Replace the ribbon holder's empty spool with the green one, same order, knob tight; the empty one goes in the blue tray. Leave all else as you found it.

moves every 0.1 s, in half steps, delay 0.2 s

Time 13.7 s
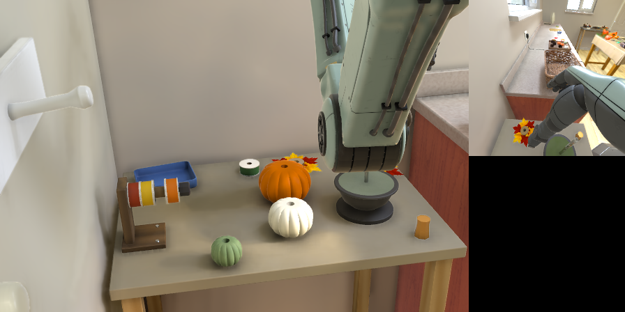C526 R571575511507586551599500487115t519487648i527625649m505626650r484626645e537571409

hold
Rm500498500
Ri497500500m500477498r500488501
Ri495500500m501448482r500451492
Ri493500499m502435455r502430465
Rm502452449r503439438
Rm502479463r504471444
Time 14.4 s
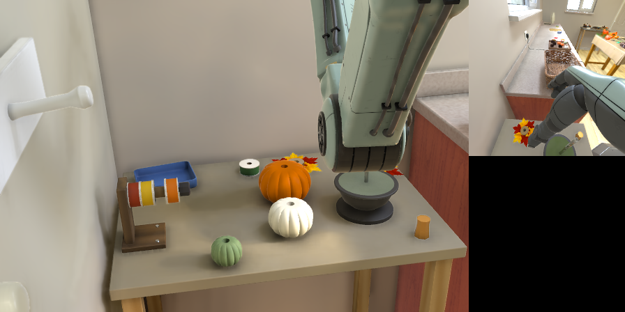C526 R571575511507586551599500487099t519487648i524624649m506586640r483593643e537571409

Rm501495485
Rm501498492
Ri500501500m500500495
R496500499500498500500t500503501i500497500m500500496r500500499
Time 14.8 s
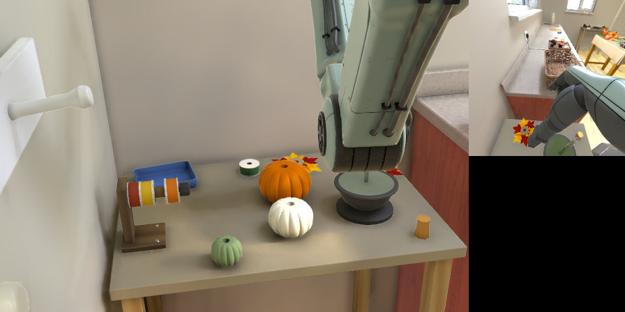C526 R571575511507586551599500487081t520487647i520621650m508553595r487548581e537571409

R489498496500494500500t500507501i500494500
R476498491498486499500t500510501i500491500
R461498485496478499500t500511500i500490500
R447498482496472500500t500510500i500490500
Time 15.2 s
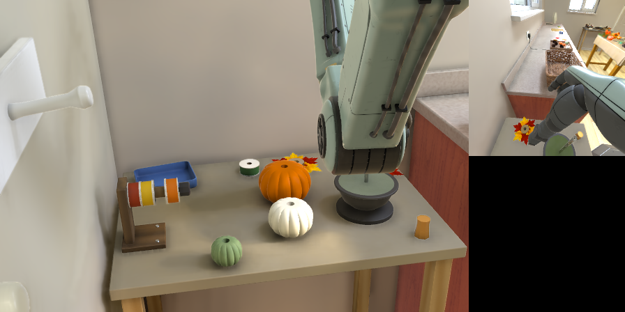C526 R568574511504586550600500493070t520494649i520614650m508552590r487548580e536572407

R439496479496466500500t500510500i500489500
R438496479494464500500t500511500i500489500
R436498478494464500500t500512500i500489500
R433498479494464500500t500511500i500489500
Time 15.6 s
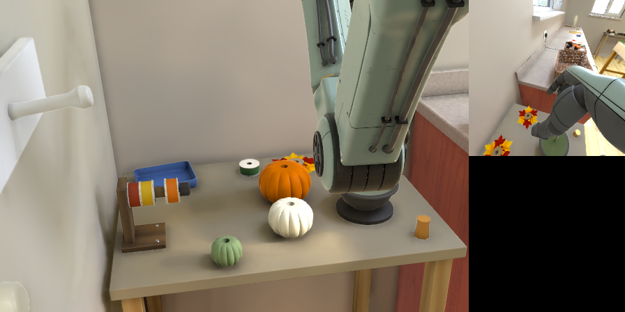C526 R557574507494588547599499513053t520505649i520602650m508552590r487548580e534575402

R435496480496462500500t500510500i500490500
R436496478496462500500t500510500i500495500
R436496478496464500500t500499500i500499500
R435496480494464500500t500508499i500489498m500500498r500500498
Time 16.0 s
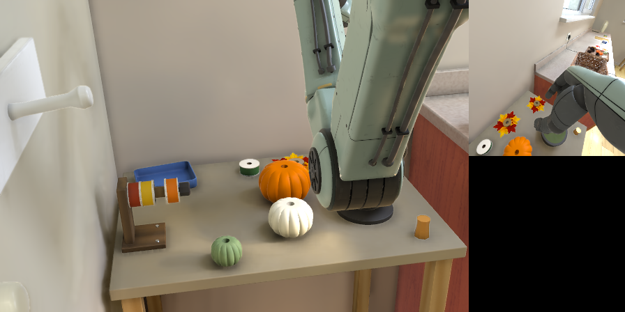C526 R540573501481590539590500544032t520520649i520589650m508552590r487548580e532578395

R435498480494464500500t499500500i500498500m500501500r499500500
R435498480496464500500t500504500
R433496479496462500500t500506499i500496499m500500501r500500501
R433496479496462500500t502518497i502483496m500500496r500500497
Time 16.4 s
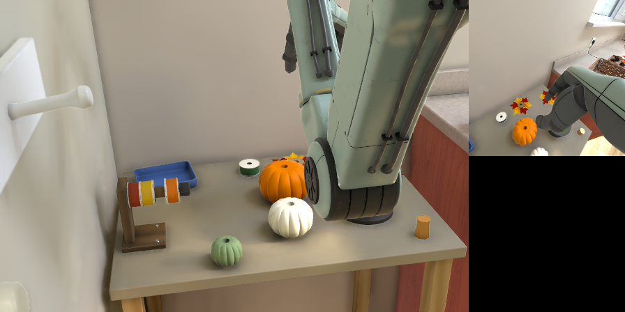C526 R527573497473592530577501564026t519523649i520584650m508553589r486548579e531579393

R435496480494464500500t500501500i499502500m500499500r501500500
R435496480494464500500m500500501r500500501
R435496480496464500500r500500502
R433496479496462500500
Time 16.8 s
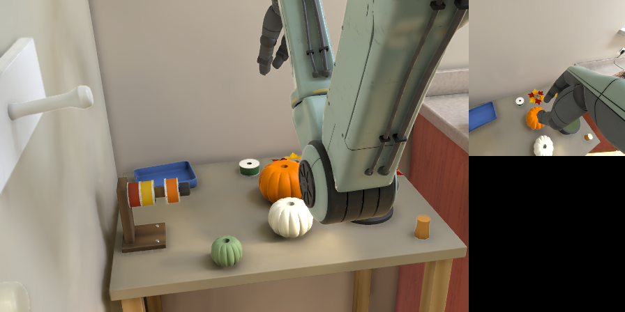C526 R512572491467593518556503583015t520532648i521579649m508552588r487548578e529579393

R433496479494462500500
R432496481494464500500
R432498481496464500500
R433498479496464500500
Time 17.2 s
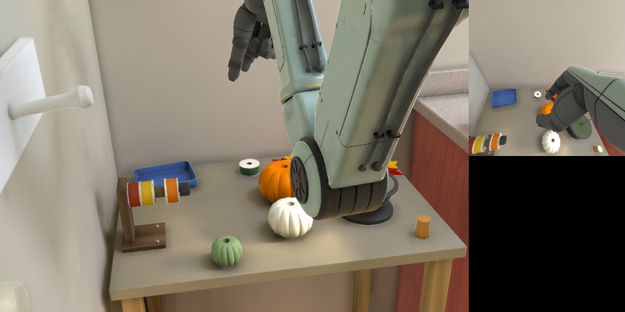C526 R497571486465593505530507595025t519525648i520587650m508553589r486548580e527578394

R433496479496464500500
R439496481496466500500
R447498482496470500500
R458496486496478500500
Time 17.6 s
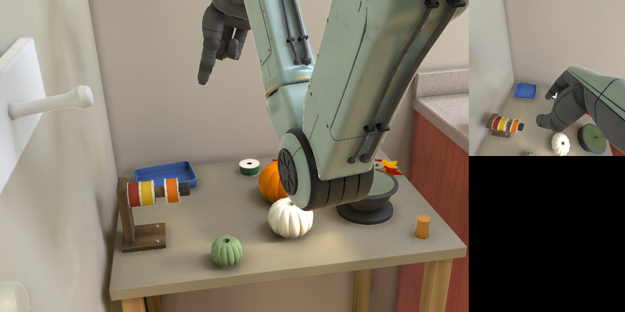C526 R482571481466594492503510599025t519525648i520587650m508553589r486548580e524577397

R471498491497486501500
R484500496499492502500
hold
hold
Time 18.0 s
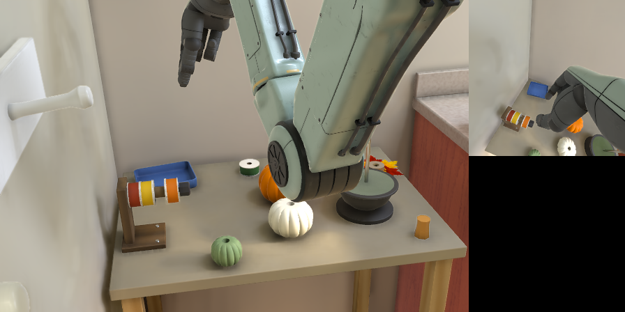C526 R473570478468593485488512599025t519525648i520587650m508553589r486548580e521575400

R502498501500500500500
R500504500
R500514500e500514500
R500528500e499530502
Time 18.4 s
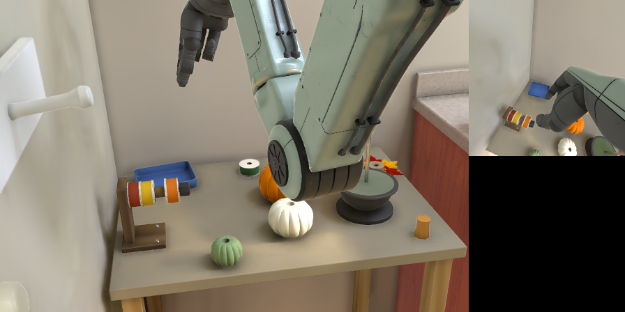C526 R473570478468593484487512598025t519525648i520587650m508553589r486548580e521575400

R500542500e500540500
R500550500e502544494
R500550500e502544494
R500542500e501542498
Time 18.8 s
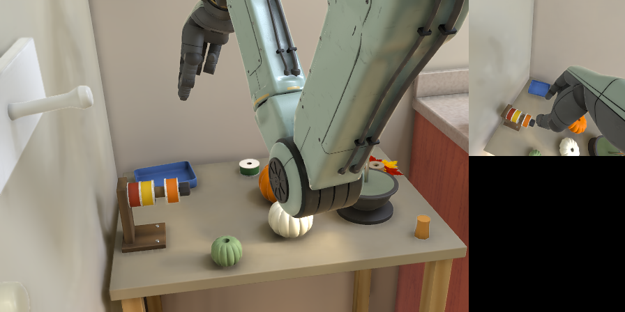C526 R473578478468593484487512598025t519525648i520587650m508553589r486548580e521580400

R501538498e499540502
R500542500e500542500
R500540500e499540502
R500540500e499540502
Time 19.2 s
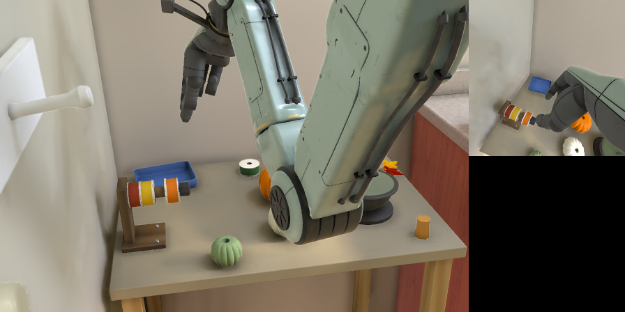C526 R473588478468593484487512598025t519525648i520587650m508553589r486548580e521590399

R500540500e500540500
R500540500e500540500
R500536500e499538502
R500526500e497536507
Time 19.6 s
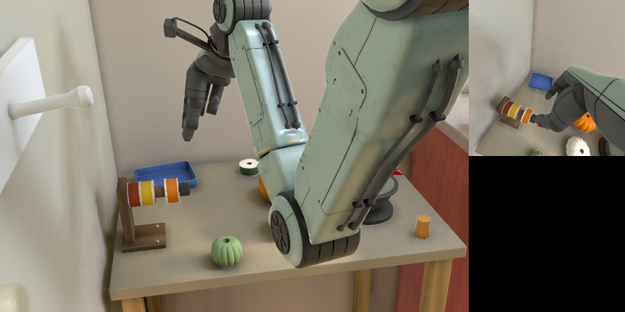C526 R473597478468593484487512598025t519525648i520587650m508553589r486548580e521599399

R500512500e497520507
hold
hold
hold
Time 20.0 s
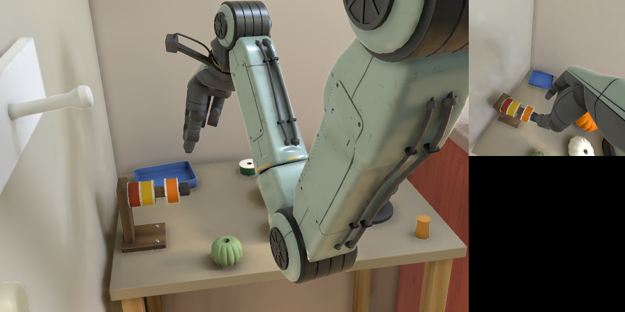C526 R473601478468593484487512598025t519525648i520587650m508553589r486548580e521606400

hold
R499508502496500500500
R500514504492500499500
R499526508484500496500
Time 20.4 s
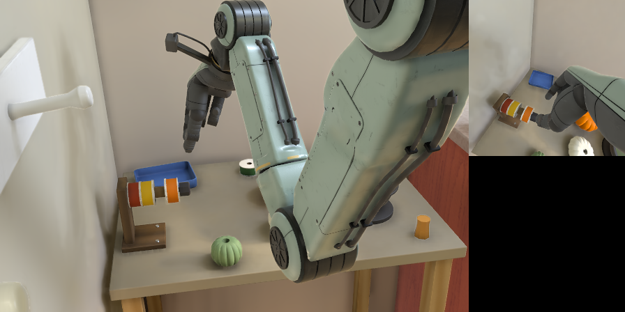C526 R473602478468593484487512598025t519525648i520587650m508553589r486548580e521606400

R498536512478498496500
R497542514475498497500
R497540514475500497500
R499530508482500497500
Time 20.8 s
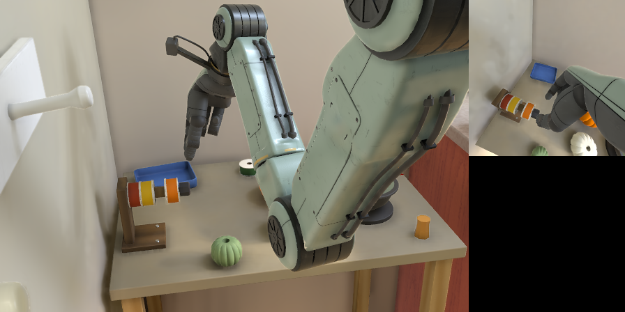C526 R473608480470591471487526596025t519525648i520587650m508553589r486548580e520604404

R500516506490500498500
R501508503
hold
hold
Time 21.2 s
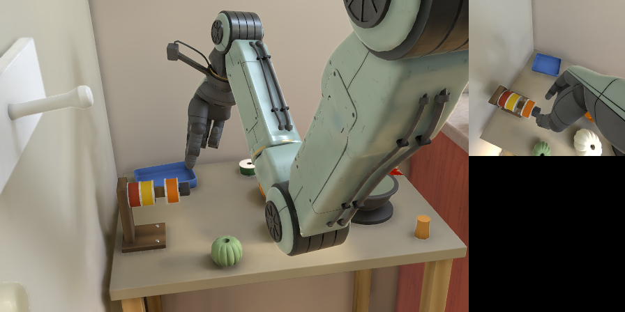C526 R473613481471587460487538592025t519525648i520587650m508553589r486548580e520601408

hold
R499504497
R497510497
R494516493
R493524489
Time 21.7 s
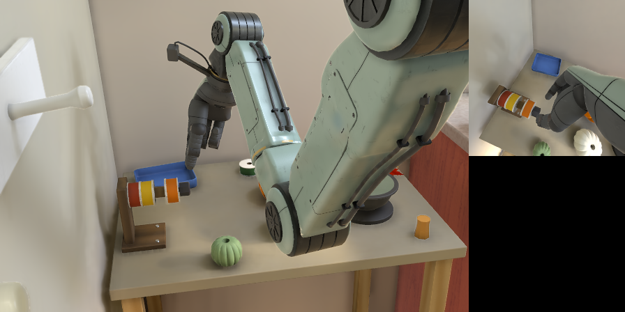C526 R473614481471587460487538592025t519525648i520587650m508553589r486548580e520601408

R494532487
R492534486
R492530486
R492526488498502499500t500502500i500499500
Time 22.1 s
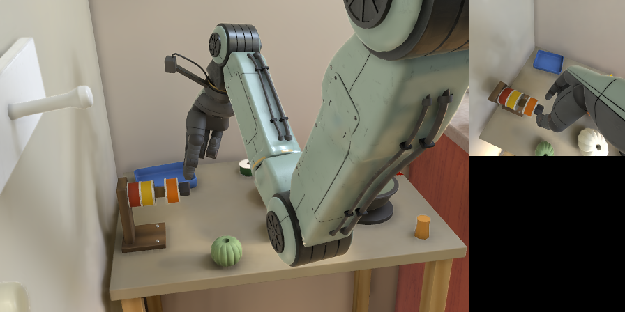C526 R472619479471587460487538592025t519525648i520587650m508553589r486548580e520603404

R494520493t500506500i500496500
R498514495
Ri500496500
Rt500503500i501496500
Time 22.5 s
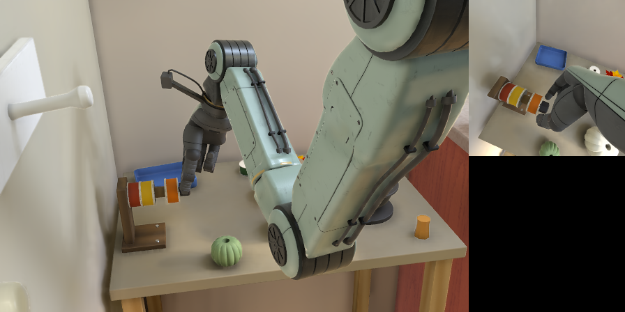C526 R470625477471587460488538592021t519529649i520585650m508552589r486548580e520606400

Rt500503500i501496500
Rt500503500i500496500
Rt500504500i500496500
Rt500504500i500496500
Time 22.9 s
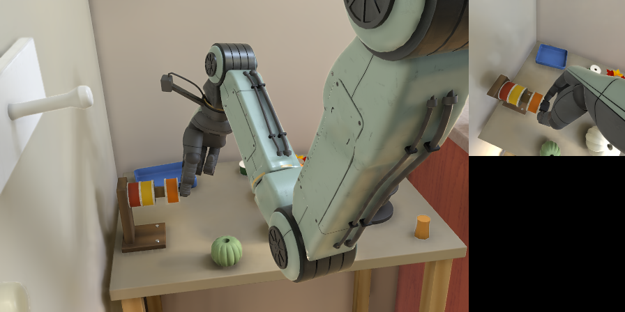C526 R470626476471587460488538592016t520532649i521581650m508552589r486548580e520606400

Rt500499500i501496500
Ri500498500
Rt501511497i502490497m500500499r500500498
Rt502524493i503479493m500500496r500500496
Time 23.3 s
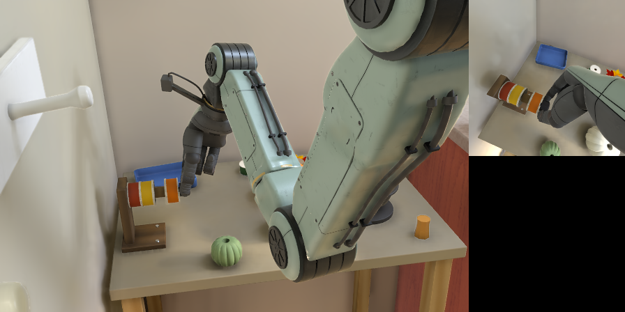C526 R470625477471587460488538592013t520533649i521577650m508552589r486548580e520606400

Rt503533488i505470488
R500498500504500501500t503532488m500500496r500500496
R501498498508500501500t503532487i506469486m500500496r500500497
R501498496516498502500t503535486i506467485m500500496r500500497
R501498496524498505500t503534486m500500496r500501497
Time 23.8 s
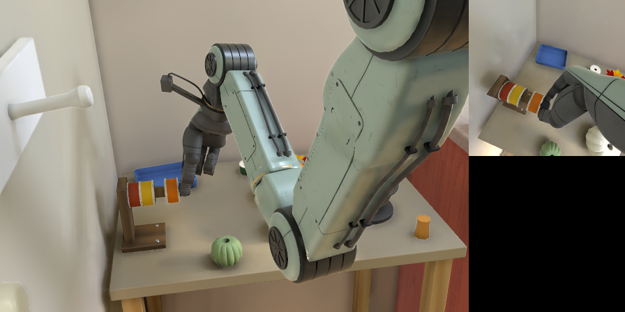C526 R470626476471587461488537592008t520537648i521575649m508553586r486548576e520606400

R500498496528500504500m500500496r500501497
R500498496532500506500m500500496r500501497
R500498496536500507500
R498498495537500505500i505465484m500501497r500501497
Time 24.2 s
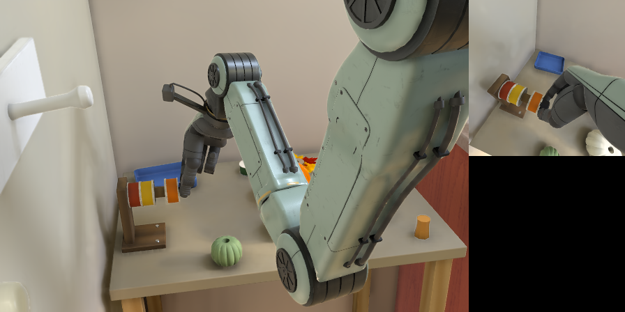C526 R470626476469592475487522597007t522538648i522576650m508553580r486549572e523610391

R498500495537500505500
R500500496534500506500
R500500496532500506500r500502499
R500500496528500504500t501526491i504474490r500501500
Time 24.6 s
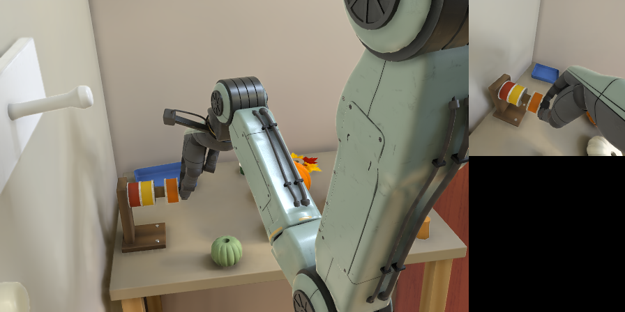C526 R470625476466594499487496599008t521538648i521575650m508554577r486550568e527615377

R501500496520498503500t500509498i501491498
R501500498512498502500t501500500i500501500r500499501
R500500500r500499500
R500500500502500501500t500500499i500501500
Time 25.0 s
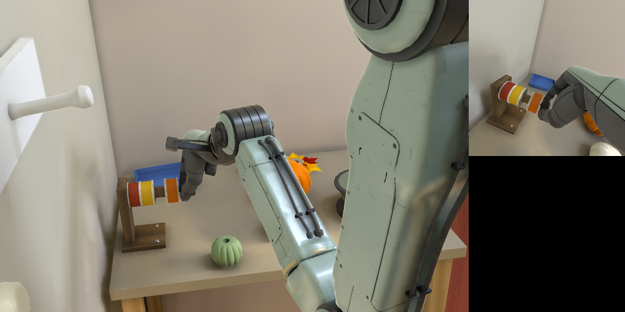C526 R470625475463591517487476596009t520537648i521576650m508554576r486552568e532617366

hold
Rt500499500i500502500
R500500500501502498500i500502500
R500500500502504490500t501499500
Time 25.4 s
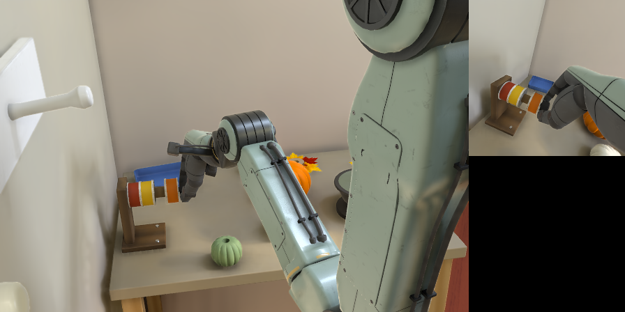C526 R470625475463591520487474596012t521534648i521578650m508554576r486551568e532617364

R500498500502504484500i500500499
R498496510i500499500
R497496518500500496500t499500500
R499508519
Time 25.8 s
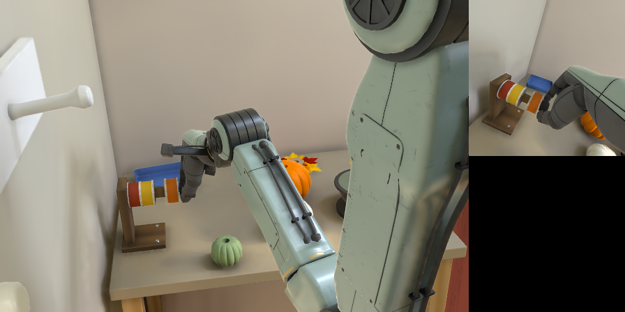C526 R470625475469593521487474596015t521533648i521579650m508554576r486551568e531617365

R499520519t499506499
R499526519t499509498
R499526521t499510498
R499524519t499511498
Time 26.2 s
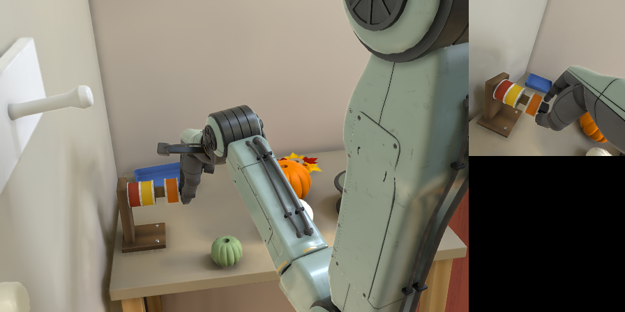C526 R470627479471593521487475596021t521526649i521579650m508554576r486551568e530617368

R500524511t499511498
R504524472t499511498
R510522435t500510498
R508502445t499500500i500501500m500500502r500499503
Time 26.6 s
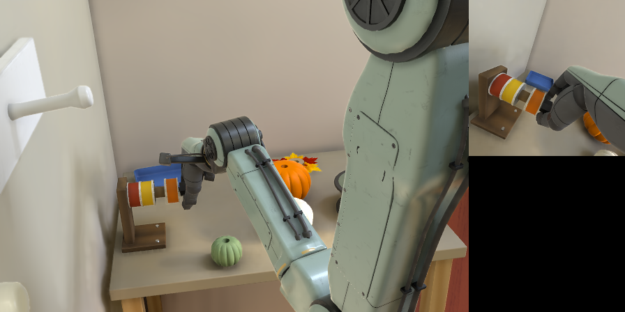C526 R470633481471593521487474596017t521530648i521579650m508554576r486551568e530617368

R503480482t500494502m500497505r500499506
R501470498m500499507r500499506
R501466498t500495501i501492499r500499504
R501464498i501492498m500501503
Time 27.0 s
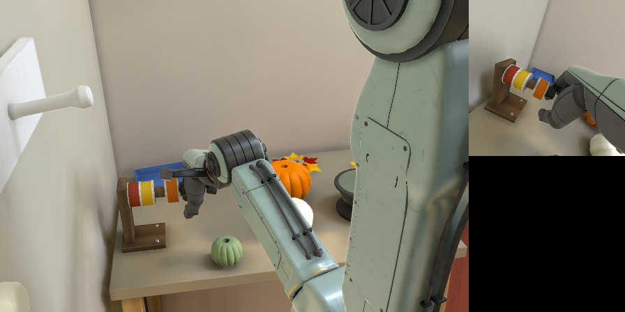C526 R471633473471593521487474596014t520537647i520586651m508553578r486550571e534618361

R499464497
R501466487i501489498
R502468484i501487498
R499474515i501486497
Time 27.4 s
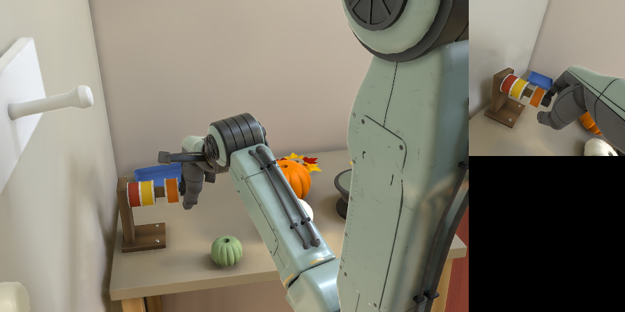C526 R471627473471593521487474596019t520532648i520587651m508553584r487549574e532617363

R493484547i501486497
R493504540i500496499m500500501r500500501
R499524513i499505501m500500503r500500503
R500532504i499507502
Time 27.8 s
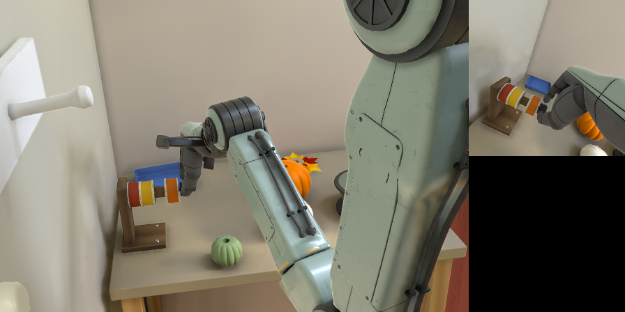C526 R470621477471593521487474596014t520530648i521573648m508553584r487549574e529616369

R498536512t499507500
R497532520t499508500
R498530523t499510499
R499526521t499510499
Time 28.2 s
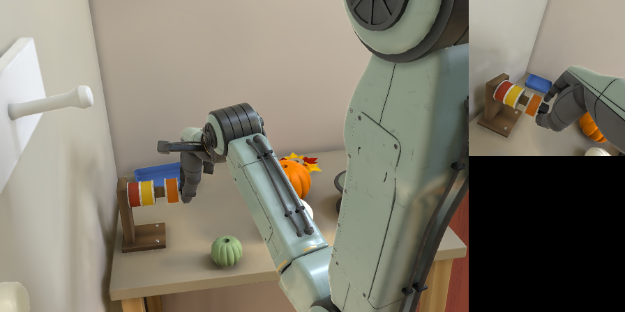C526 R470627479471594521487475596020t520527649i520580650m508553586r486549577e530617368

R498524510t499510498
R504524472t499511498
R510522435t500510498
R507500447t501500500m500500501
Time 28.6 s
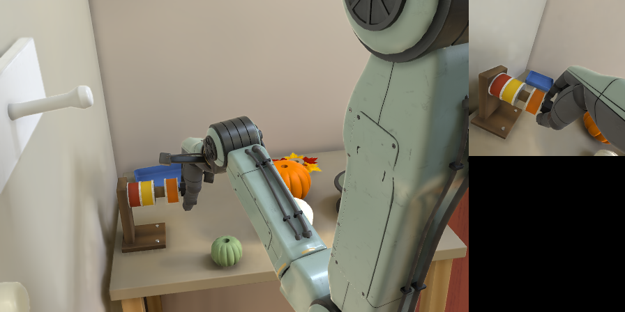C526 R470633481471593521487474596018t519529649i520580650m508553586r486549577e530617368

R503474482t501495501i500501500m500500502r500500501
R501464498t500494501i500494499
R500462500i501493499r500500501
R501460498i501493499
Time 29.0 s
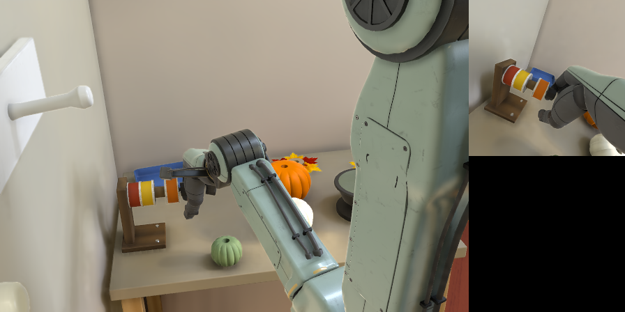C526 R471633473471593521487474596015t520536648i520586651m508553587r486549578e533618361

R501462496i501492499
R499472504i501489498
R497484514i501488498
R499494513i501490498
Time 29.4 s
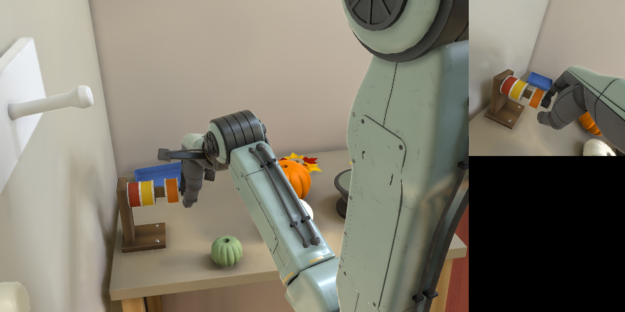C526 R471625473471593521487474596018t519532649i520586651m508553588r486549578e532617364

R500498506
hold
Ri500499500
Ri499500500
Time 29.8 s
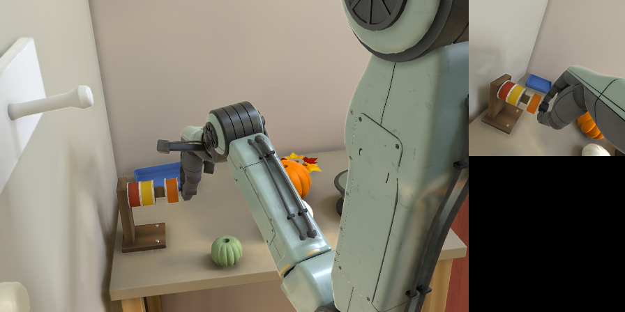C526 R470623475471593521487474596013t519532649i521576649m508553588r486549578e531617366

R498498510i499501500
R499498521i499502500
R499510519i499503500
R499526515i500503501
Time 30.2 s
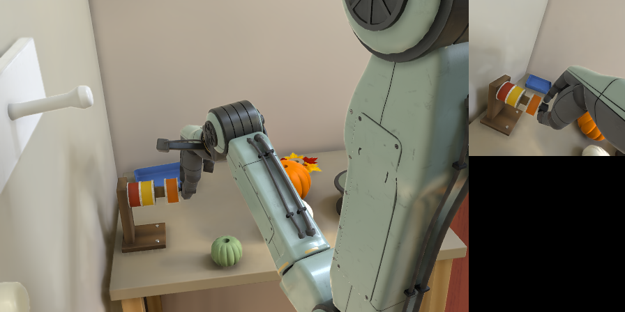C526 R470623476471593521487474596015t519530649i521576649m508553588r486549578e530617367

R497534518t500507499
R496532516i500502500
R503526482t499509499
R506518449t499508499
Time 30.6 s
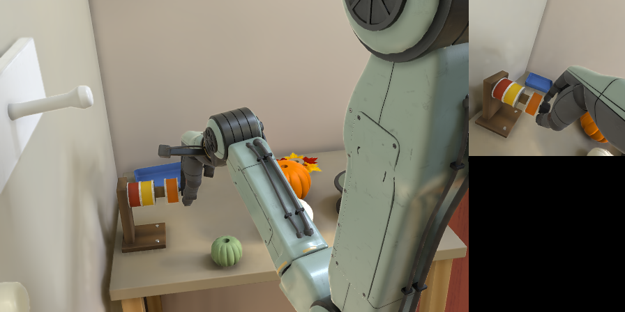C526 R470628479471593521487475596020t520527649i521580650m508553588r486549578e530617368

R506498457t500502500r500500501
R503478486t500498500m499500501
R500470500i500495500
R501466498i500493499
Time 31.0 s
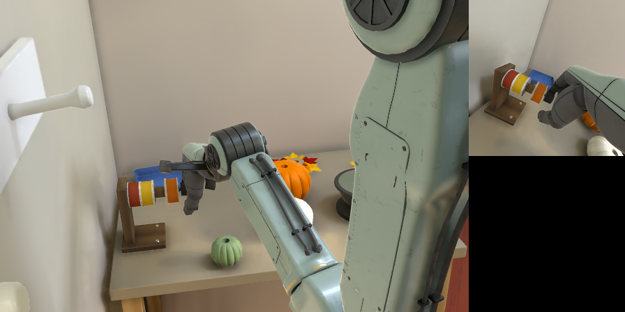C526 R471630473471593521487474596016t519535648i520586650m508553588r486549579e533618362

R502466488t500499500i500492499
R501470485i501489498
R498478516i501488498
R494484549i501488498
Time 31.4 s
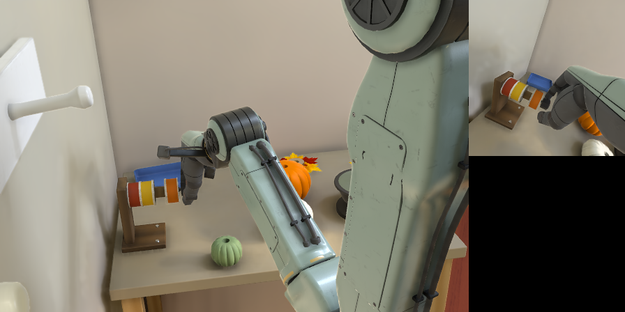C526 R471624472471593521487474596018t519532648i519587651m508553589r486549579e532617363

R494502538i500496499
R498520512i499503500
R500530504i499505501
R498534512t500507500
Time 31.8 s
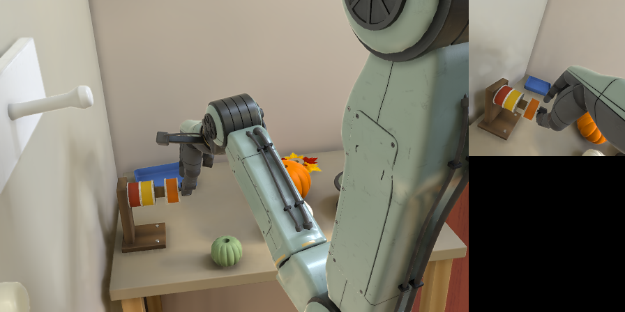C526 R470622478471593521487475596019t519527649i521576649m508553589r486549579e529616369

R497532518t500508500
R499528513t500509499
R503522480t500509499
R506516449t500509498
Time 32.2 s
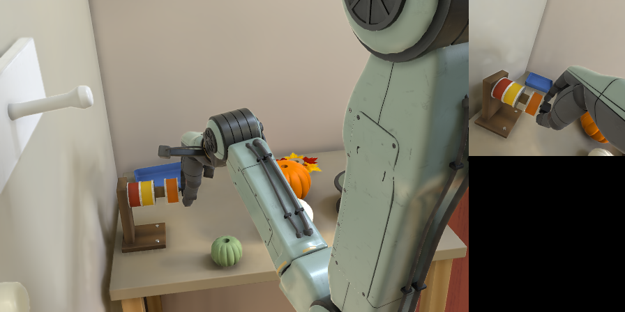C526 R470629480471593521487475596019t519528650i520580650m508553590r486549579e530617368

R506498457t500501499
R503480486t500497500
R500472500
R499468497t500497501i501493499
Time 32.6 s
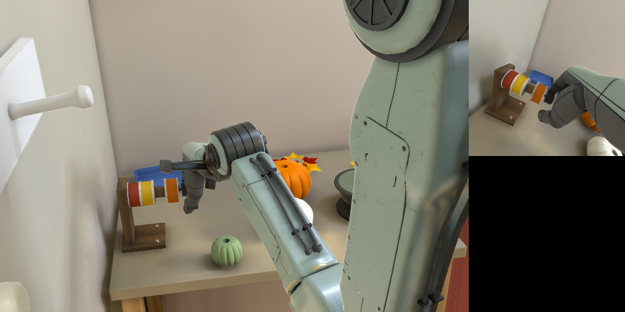C526 R471630473471593522487474596015t519536648i520585651m508553590r486549579e533617362

R501470487i501493499
R501474485i501491498
R498480516i501490498
R492486548i501491498
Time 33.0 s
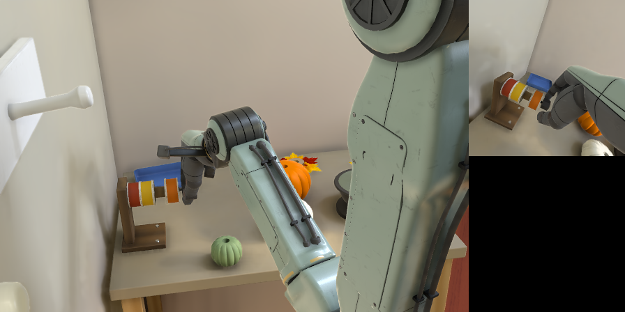C526 R471623472471593522487474596019t519532649i520586651m508553590r486549579e532617363

R493504540i500498500
R499522513i499502501
R500528504t500506499i499504501
R498528510t500508499
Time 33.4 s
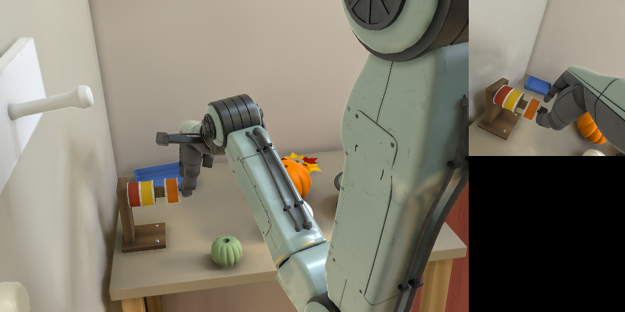C526 R470623478471593521487475596020t519525650i521577649m508553589r486549579e529616369

R498528516t500509498
R498526512t501509498
R504520478t501510498
R507514447
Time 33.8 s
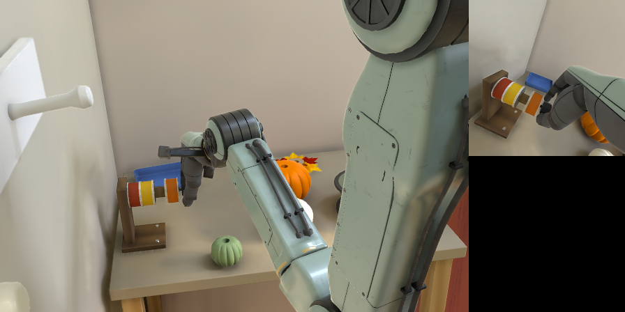C526 R470630480471593521487475596018t519529649i520580650m508553589r486549579e530617368

R506496457t500501500
R503474486t499497501
R501466498t499496501
R501466496i501493499
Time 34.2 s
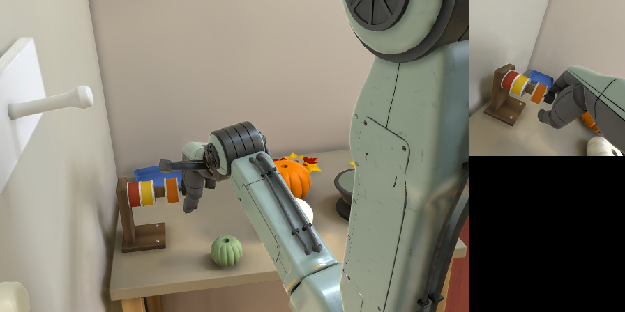C526 R471630473471593522487474596015t520536648i520586651m508553589r486549579e533617362

R499476504t500498500i501492499
R497488514i501491498
R499496515i500493499
Ri500497499
